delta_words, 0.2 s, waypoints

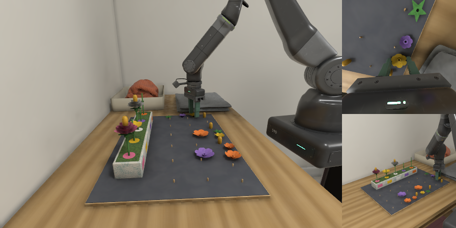R 100 281 819, 0 100 0, -40 0 92, 42. Camera 309, -1 33 95, 100 3 0

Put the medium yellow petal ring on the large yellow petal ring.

R right 0 close 1
